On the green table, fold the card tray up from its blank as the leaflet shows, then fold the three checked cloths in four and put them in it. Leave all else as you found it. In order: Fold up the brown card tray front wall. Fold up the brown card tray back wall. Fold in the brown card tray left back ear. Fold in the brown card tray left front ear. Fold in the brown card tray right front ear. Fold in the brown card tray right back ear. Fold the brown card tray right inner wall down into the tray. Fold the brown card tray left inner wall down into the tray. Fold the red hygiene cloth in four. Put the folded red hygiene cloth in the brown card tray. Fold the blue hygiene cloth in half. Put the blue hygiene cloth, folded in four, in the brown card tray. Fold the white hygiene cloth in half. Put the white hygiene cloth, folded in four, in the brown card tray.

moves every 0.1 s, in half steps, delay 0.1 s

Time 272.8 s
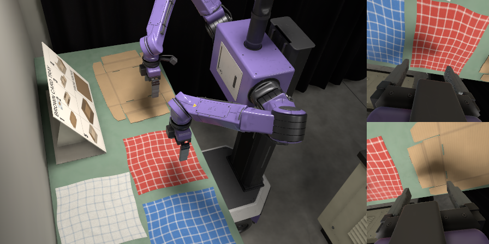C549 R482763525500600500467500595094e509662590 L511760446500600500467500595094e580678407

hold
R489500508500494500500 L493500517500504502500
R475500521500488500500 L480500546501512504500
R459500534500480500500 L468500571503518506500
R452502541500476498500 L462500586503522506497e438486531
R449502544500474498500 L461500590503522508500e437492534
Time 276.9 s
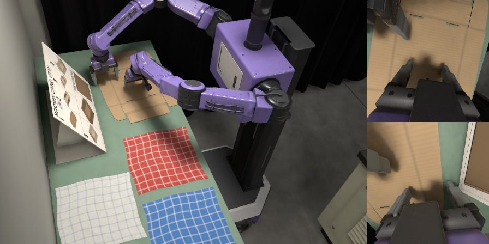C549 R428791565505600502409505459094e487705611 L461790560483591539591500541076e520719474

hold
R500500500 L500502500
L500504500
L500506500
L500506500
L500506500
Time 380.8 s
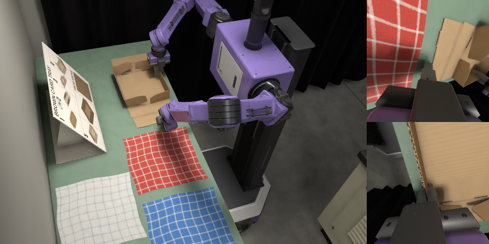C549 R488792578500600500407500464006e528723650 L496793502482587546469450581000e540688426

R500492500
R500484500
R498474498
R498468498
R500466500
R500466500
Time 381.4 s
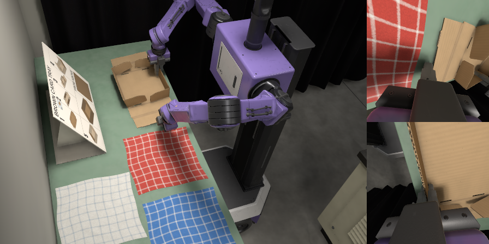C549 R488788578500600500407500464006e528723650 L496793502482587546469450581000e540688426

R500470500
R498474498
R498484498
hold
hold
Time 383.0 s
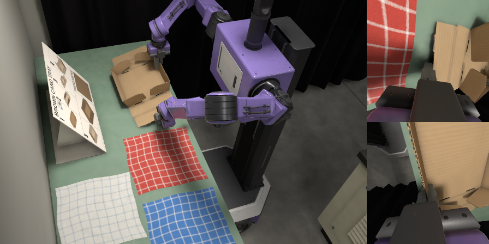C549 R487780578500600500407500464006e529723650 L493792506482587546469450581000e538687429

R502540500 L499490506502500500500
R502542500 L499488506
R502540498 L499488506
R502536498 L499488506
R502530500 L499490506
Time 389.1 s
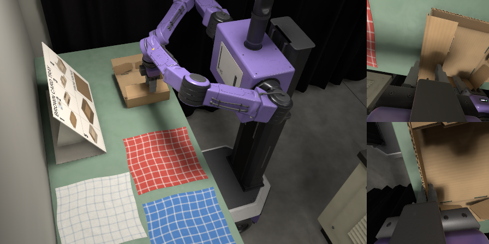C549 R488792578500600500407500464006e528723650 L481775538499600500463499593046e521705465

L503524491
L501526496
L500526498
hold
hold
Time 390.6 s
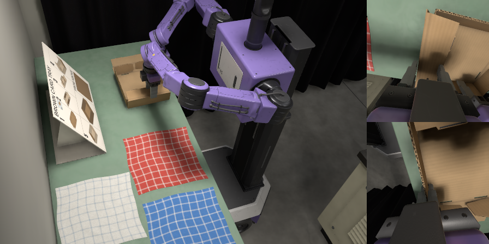C549 R488792578500600500407500464006e528723650 L481780537499600501463499593046e520708464

L495522509498500498495
L497526505
L500524498500500500495
L501524494
L501526494500500500492
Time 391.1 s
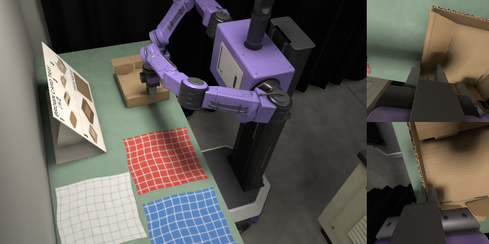C549 R488792578500600500407500464006e528724650 L481784538499600500464500593037e520710466

L503524491
L501522494
hold
hold
hold
L503516493500500500494
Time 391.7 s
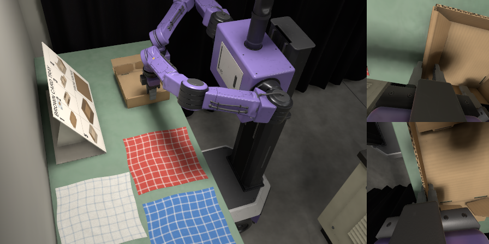C549 R488792578500600500407500464006e528723650 L481786537499600500464500593030e520710465

L503516491500500500490
L503516493
L501516496500500500496
L501518494
L501518494
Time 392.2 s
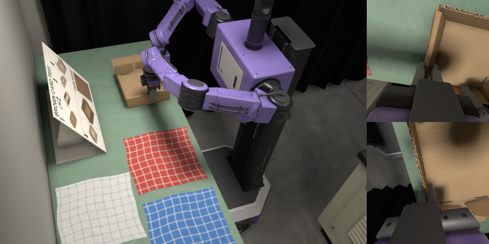C549 R488792578500600500407500464006e528723650 L482786536499600500464499593019e520710464

L501518494500500498490e499516492
L501518494500500498490
hold
hold
hold
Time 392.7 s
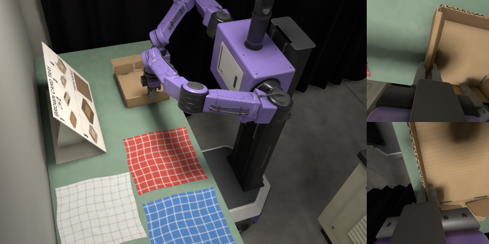C549 R488792578500600500407500464006e528723650 L482786535498600502464497593017e520711462

hold
R498502500500500500500 L498502500500500500500
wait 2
L498502500
hold
L500502498497500496510
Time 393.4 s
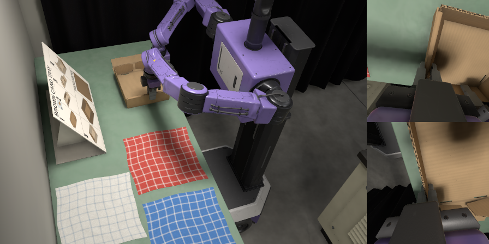C549 R488792578499600500406500465006e528724650 L482786535498600503464497593016e520711461

L501504496493498495500
L501508496491498494505
L501514496489498496500
L500518498489500496503
L500522500487500496500
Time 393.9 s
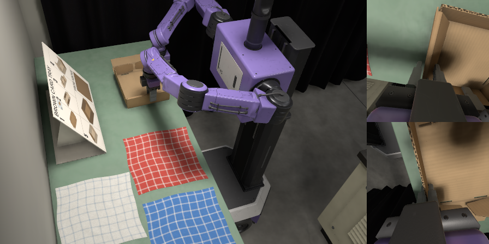C549 R488792578499600500407500464006e528723650 L482787535501600498464502593035e520711464

L500520500489500496500
L500520500491500495500
L500514498493500497500
L500510500
hold
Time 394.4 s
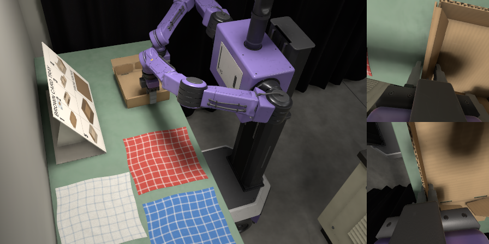C549 R488792578499600500407500464006e528723650 L482791535504600492464509593035e520713470

hold
hold
L500500498500500500491
hold
hold
hold
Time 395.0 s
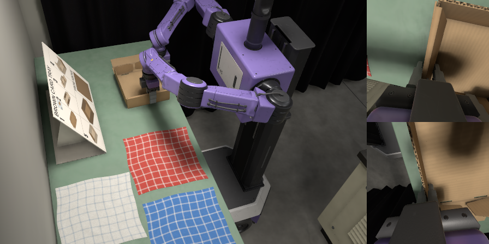C549 R488792578499600500407500464006e528723650 L482791535503600492464508593029e520713469

L499502496498498498490
L501502496498498498490
L503504495493498497490
L503502493493500497500
L503502493493500497490
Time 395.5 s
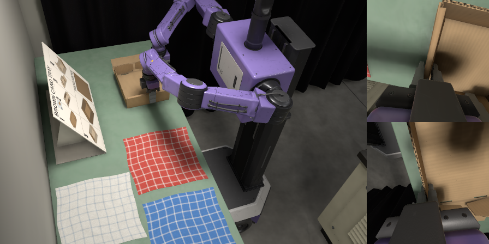C549 R487792578499600500406499465006e528724650 L482791535502600494464506593020e519712468

L503502493493500497490e499508506
R500502498 L503502495493498497496
hold
hold
hold
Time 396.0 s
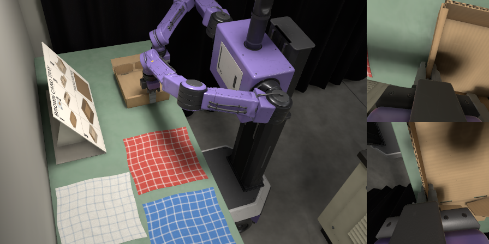C549 R487792578499600500407500464006e528724650 L482791534502600493464507593015e519713467

L502502498495500497504
hold
L502504498
hold
hold
hold
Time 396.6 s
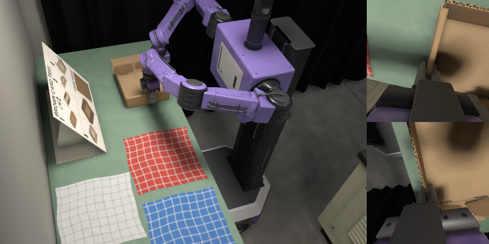C549 R487792578499600500407500464006e528724650 L482791534503600492464508593014e519713467

L501504496491498495492
L501506496487498494500
L503506493480498491500
L503508493478498490500
L503508491474498488500
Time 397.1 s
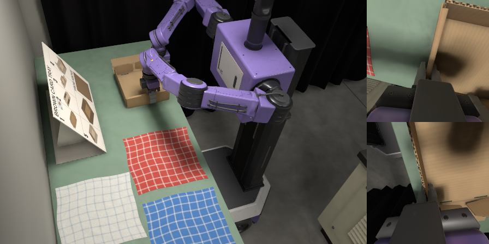C549 R487792578499600500407500464006e528724650 L482791534504599490464511593015e520713469

L503510491474500488500e504524554
L503510491476500490500e504528544
L503510493478500492491e503530540
hold
L503510493484498493500
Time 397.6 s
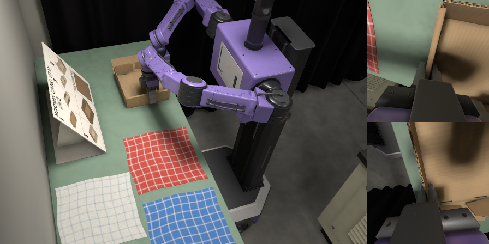C549 R487792578499600500407500464006e528724650 L482791533507598481465520592019e520715474

hold
hold
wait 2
L503506495493498497510
L502502498502498500505
L500500502511498502500
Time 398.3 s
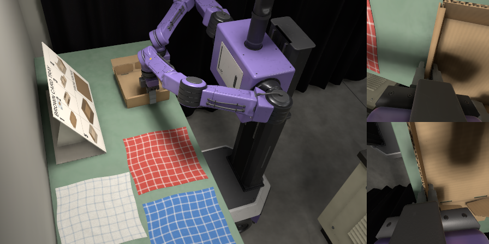C549 R487792578499600500407500464006e528723650 L482791533507598481465521591029e520716474

L499498504519500507496
L499502506526500510500
L497502507528500509500
L497502505519500507500e500510455
L498500502511500504500
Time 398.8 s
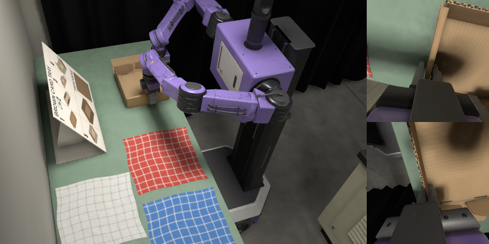C549 R487792578499600500407500464006e528723650 L482791534502600495464506593021e519716465

hold
hold
hold
L502500500504500501494
L502500498509500505488
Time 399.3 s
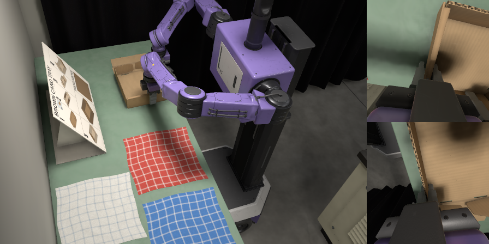C549 R487792578500600500407500464006e528723650 L482791534500600500464500593021e519717462

hold
R500500500500500500516
L500500498
R500490500500502500504 L500500500502500502494
R500450500
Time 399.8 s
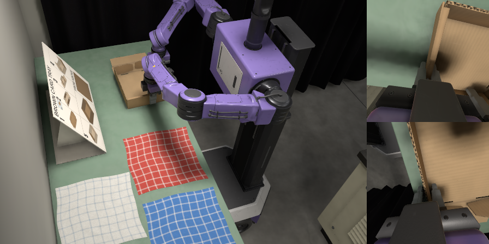C549 R487792578500600500407500464026e528723650 L482791534499600503464497593013e519717459

R500410500
R500400500500502498500
R500420500499506496497
R496452503497516492500
R493476505494528489497
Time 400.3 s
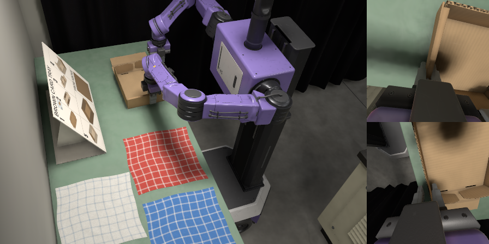C549 R487776578500600500406500467023e529723651 L482791534498600504464496593013e519717459

R488490512494536487500
R483496517494540487497
R478498522494540487500 L501500494
R474498523493540485497 L504500487
R472498523493540485500 L507500481
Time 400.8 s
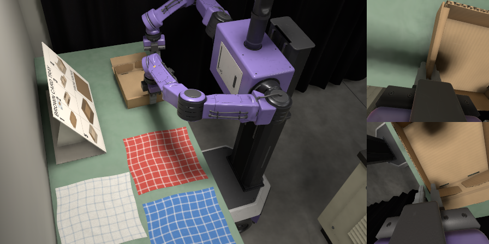C549 R484774581509599494401509493014e530723651 L482791534498600504464496593013e519717459

R472498523495540485497 L506500479
R470500526496540487500 L506498477
R466500528494540487500 L508498476
R465502531494540487500 L508498476e504498475
R461504533494540487497 L510498476e504500475
